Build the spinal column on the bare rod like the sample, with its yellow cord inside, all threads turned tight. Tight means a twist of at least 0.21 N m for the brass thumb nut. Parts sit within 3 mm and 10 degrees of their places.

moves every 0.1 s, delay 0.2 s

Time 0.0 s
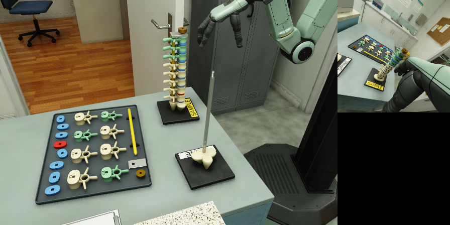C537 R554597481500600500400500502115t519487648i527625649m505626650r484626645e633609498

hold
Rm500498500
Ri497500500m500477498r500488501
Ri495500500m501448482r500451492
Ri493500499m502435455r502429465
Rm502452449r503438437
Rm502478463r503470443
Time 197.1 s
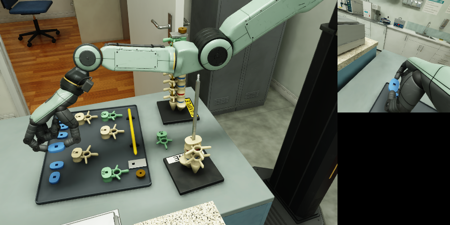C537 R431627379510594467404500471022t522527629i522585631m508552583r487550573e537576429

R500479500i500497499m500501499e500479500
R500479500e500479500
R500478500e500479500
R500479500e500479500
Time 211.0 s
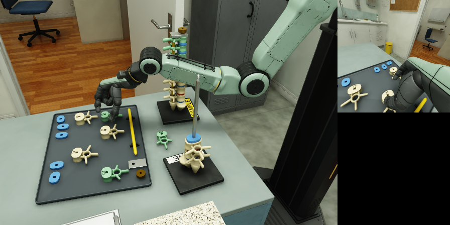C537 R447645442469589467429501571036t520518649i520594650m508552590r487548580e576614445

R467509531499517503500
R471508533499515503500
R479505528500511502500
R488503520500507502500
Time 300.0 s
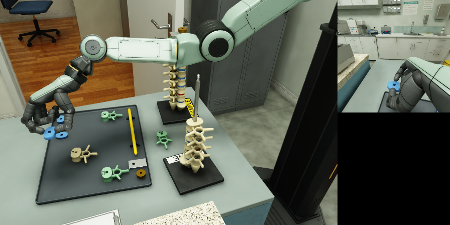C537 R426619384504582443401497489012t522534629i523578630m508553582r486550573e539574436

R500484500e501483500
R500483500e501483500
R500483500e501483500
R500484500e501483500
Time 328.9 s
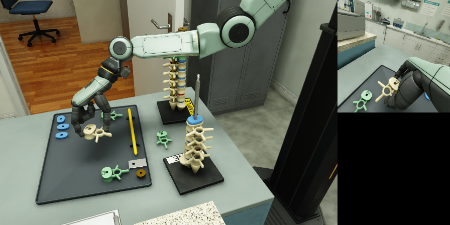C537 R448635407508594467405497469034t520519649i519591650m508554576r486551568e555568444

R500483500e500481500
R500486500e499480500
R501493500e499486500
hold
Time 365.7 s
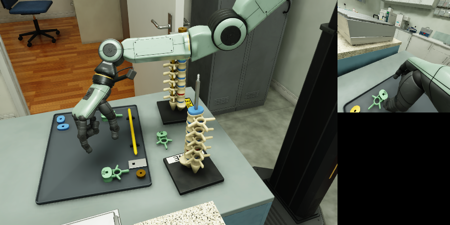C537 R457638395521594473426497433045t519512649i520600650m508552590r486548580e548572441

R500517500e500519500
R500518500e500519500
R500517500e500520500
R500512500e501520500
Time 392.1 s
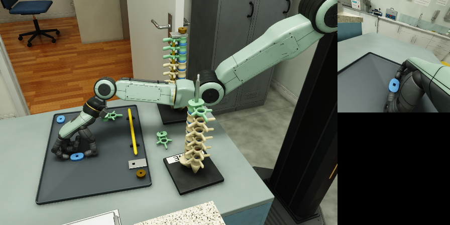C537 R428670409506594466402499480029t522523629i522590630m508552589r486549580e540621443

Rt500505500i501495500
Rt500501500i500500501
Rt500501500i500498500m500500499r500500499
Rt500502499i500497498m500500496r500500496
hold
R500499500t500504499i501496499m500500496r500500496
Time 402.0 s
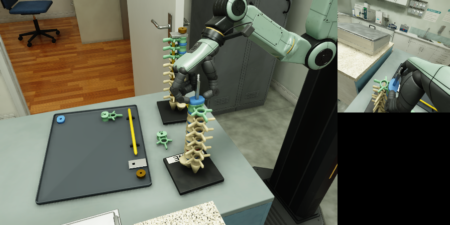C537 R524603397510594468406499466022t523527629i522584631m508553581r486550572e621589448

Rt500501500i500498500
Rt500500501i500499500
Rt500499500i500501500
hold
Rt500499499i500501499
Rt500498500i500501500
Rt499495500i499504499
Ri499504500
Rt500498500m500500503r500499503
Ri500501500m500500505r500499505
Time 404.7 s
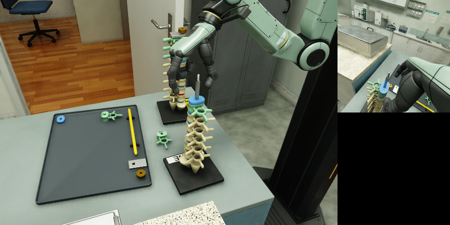C537 R522595403510594468406498466065t522500648i519616649m508552589r486548580e615589447

Rt497497499i500504499
hold
hold
hold
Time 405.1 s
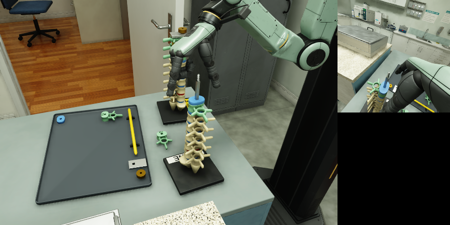C537 R522595403510594468406498466083t520487648i520625648m508552589r486548580e615589447

R494504505500504500500t500503501i500497501
R488508511500509500500t500507501i500493501
R482512516500513500500t500510501i500490501
R477515520500517500500t500511500i500490500
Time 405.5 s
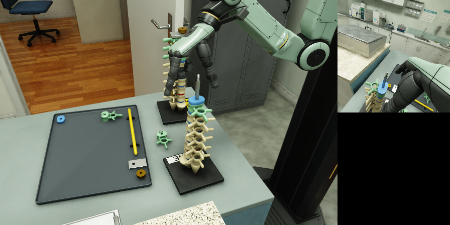C537 R520596406508594467404499473078t520490648i520622649m508552589r486548580e616589447

R474518522500518500500t500510500i500490500
R473519523500519500500t500511500i500490500
R471520524500519501500t500511500i500489500
R470520524500519501500t500511500i500489500
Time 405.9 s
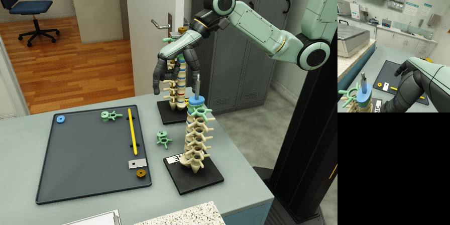C537 R508604415500594465400500499058t520503649i520608650m508552589r486548580e616589447

R470520524501519500500t500511500i500489500
R469520524501519500500t500510500i500489500
R467520524501519501500t500509500i500495500
R467520524501519501500t500502500i500496500
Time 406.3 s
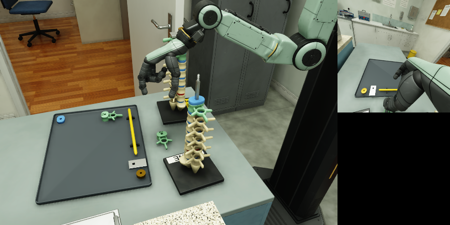C537 R496612425492594466403500524040t520515649i520596650m508552589r486548580e613589447

R467519524500519501500t500502500i500498500
R467518524500519501500
R468518525501519500500t500505500i500494500m500500498r500500498
R468518525501519500500t500502500i500499500m500500501r500500501
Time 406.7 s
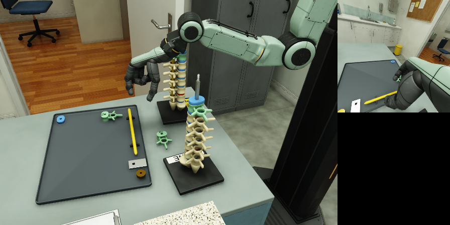C537 R481621436483594470414500550032t520520649i520591650m508552589r486548580e605588446

R468517525501519500500t500503500i500498500m499500500r500501500
R468517526501519500500t500499500i500502500m500500501r500500501
R468517527501519501500
R469517528501519501500
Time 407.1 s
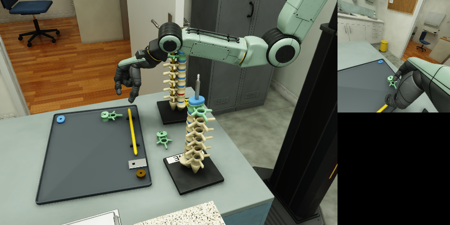C537 R467629447476594476431501573028t520523649i520589650m508552589r486549580e592585446

R471517528500519500500
R474516527500517500500
R481512522501513500500
R487507516501509500500
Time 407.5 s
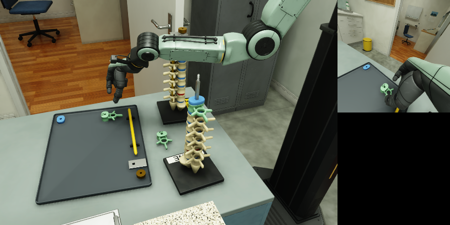C537 R453637460470594483454501589030t519522649i520590650m508552589r486548580e576579446

R494503508501505500500
hold
hold
hold
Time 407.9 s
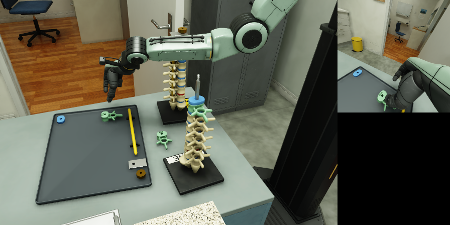C537 R448640466469594488465500594030t519522649i520590650m508552589r486548580e566574447

hold
R499505500e500505500
R500513500e500513500
R500519500e501519500
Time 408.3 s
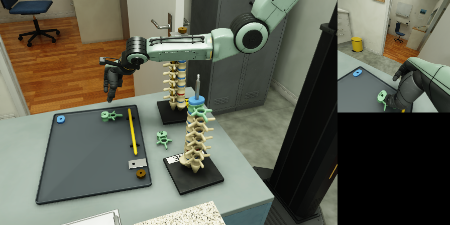C537 R448640466468594488465500594030t519522649i520590650m508552589r486548580e566574447

R500520500e501521500
R500517500e501519500
R500509500e501511500
Re500502500
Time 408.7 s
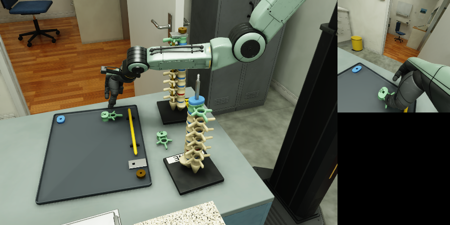C537 R448650466468594488465500594030t519522649i520590650m508552589r486548580e566583447

R500499500
hold
hold
R494506498500501501500
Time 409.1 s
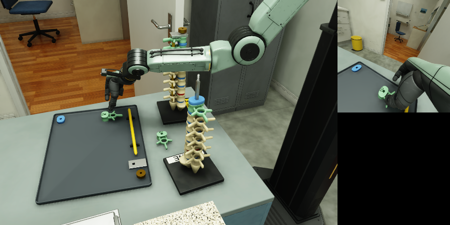C537 R448650466468594488465500594030t519522649i520590650m508552589r486548580e566584447

R488512495
R487517495500501500500
R490521496
R495520498500501500500
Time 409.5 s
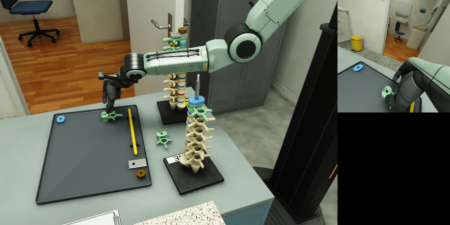C537 R444655464468594488466500594030t519522649i520590650m508552589r486548580e560580446

R499517499
R501513500
R501509500
R500505500
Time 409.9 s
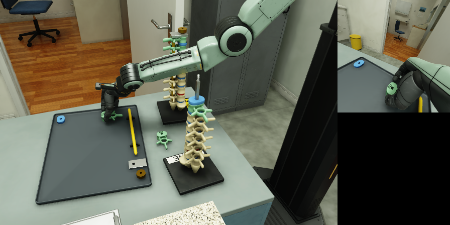C537 R443663464468594489467500594030t519522649i520590650m508552589r486548580e554575445

hold
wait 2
Rt500504500i500497500
Rt500506500i500496500
hold
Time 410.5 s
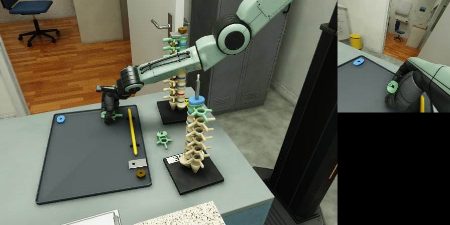C537 R443664464468594489467500594030t519522649i520590650m508552589r486548580e553575445

Rt500505500i500496500
Rt500504500i500496500
Rt500500499i499500500
Rt500505499i500495499m500500499r500500499
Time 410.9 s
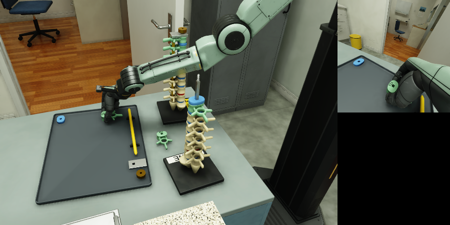C537 R443664464468594489467500594022t520528649i520586650m508552589r486548580e553575445

Rt500511498i501489498m500500496r500500496
Rt501515497i502485497
Rm500500496r500500496
R500496500t501515497i502485497m500500496r500500497
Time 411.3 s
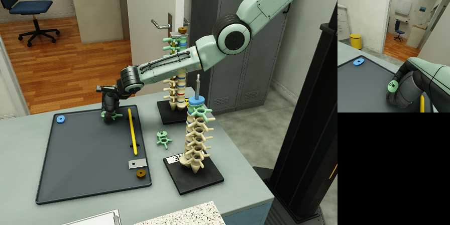C537 R443664464468594489467500594020t519529648i520585650m508552587r486548577e553575445

R500489500m500500496r500500497
R500483500m500500496r500501497
R501482500m500500496r500501497
R500486500
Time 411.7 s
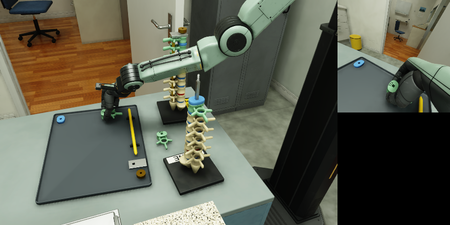C537 R443660464468594489467500594020t519529649i520584650m508552581r486549573e556577445

R500494500m500500497r500501497
hold
Rm500501498r500501497
hold
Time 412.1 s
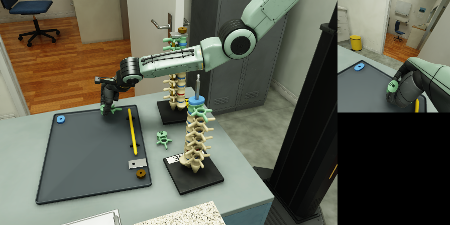C537 R443656464468594489467500594020t519529649i520584650m508552578r486550570e558578445

R500497500
R500491500e500492500
R500484500e500483500
R500478500e501480500
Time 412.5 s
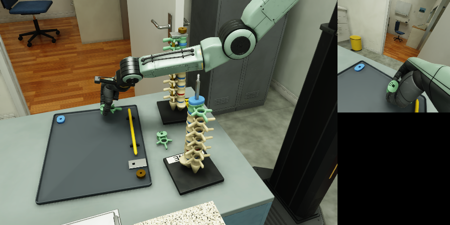C537 R443655464468594489467500594020t519530649i520584650m508553577r486551568e558578445

R501475500e502482500
R501477500e502481500
R500479500e500480500
R500481500e500480500
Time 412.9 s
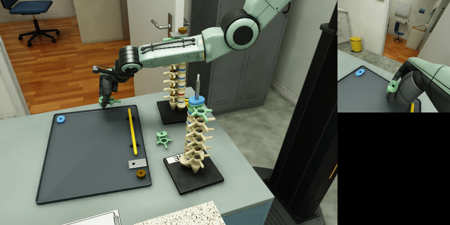C537 R443645464468594489467500594020t519530649i520584650m508553577r486551568e558571445

R500482500e499480500
R500487500e498478500
Re497486500
R500499500
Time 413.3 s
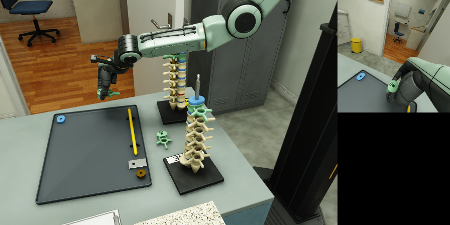C537 R443637464468594489467500594020t519530649i520584650m508553577r486551568e558562445

hold
hold
hold
R512500495500502500500
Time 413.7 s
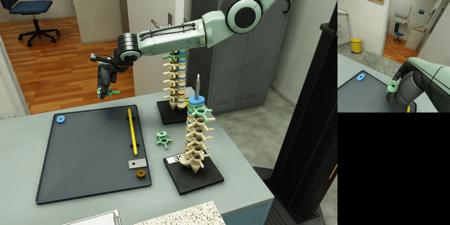C537 R443636464468594489467500594020t519530649i520584650m508553577r486551568e558558445

R524500490500503501500
R533498484499502501500
R537495480499502502500
R541494477499501503500
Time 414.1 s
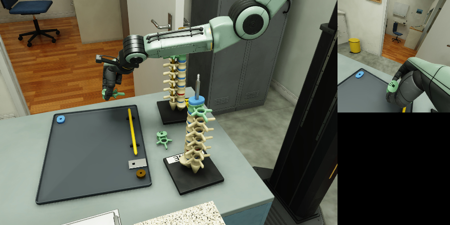C537 R452636460467594489469500595020t519530649i520584650m508553577r486551568e568565444

R544493475499500503500
R545492474499499502500
R546491474499499502500
R547492476499499503500
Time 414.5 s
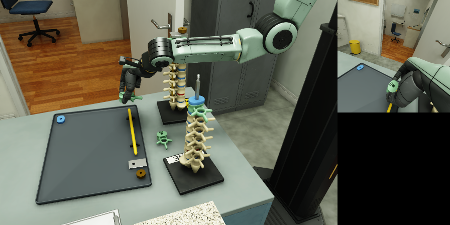C537 R468633450463592488470500595020t519530649i520584650m508553577r486551568e585573442

R549493478499500503500
R550495480499502502500
R550498484499504501500
R550504490499508499500
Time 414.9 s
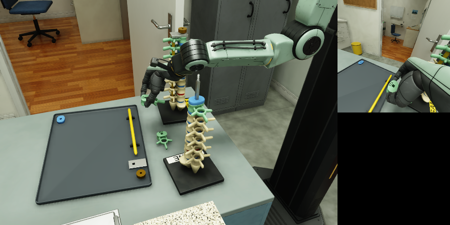C537 R492629439458590488471499596020t519530649i520584650m508553577r486551568e611578445

R550510497500512497500
R546516503500515496500
R539521508500517495500
R533526511500517495500
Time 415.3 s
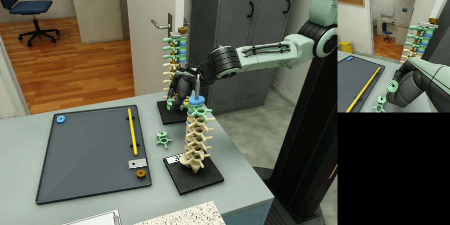C537 R512631437458590494485500599020t519530649i520584650m508553577r486551568e621579448

R528529511500518495500
R526532508500518495500
R525533504500517497500
R522528501500513498500
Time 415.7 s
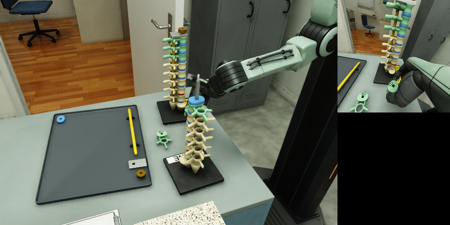C537 R528645442464593505515500599020t519530649i520584650m508553577r486551568e622579449

R516521498499509498500
R509512498499505499500
R503504499500502499500
hold
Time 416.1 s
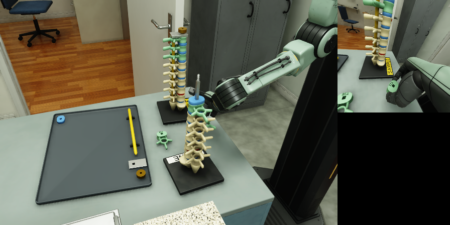C537 R535655442466594510530500595020t519530649i520584650m508553577r486551568e620579448

hold
R500509500
R500518500
R500519500
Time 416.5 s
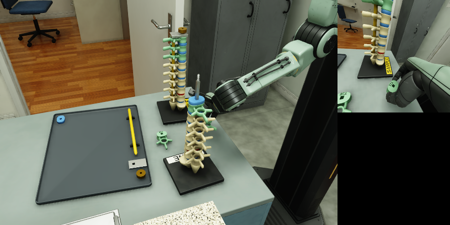C537 R535657442467594511530500595020t519530649i520584650m508553577r486551568e619579447

R500515500
R500511500
R500507500
R500503500
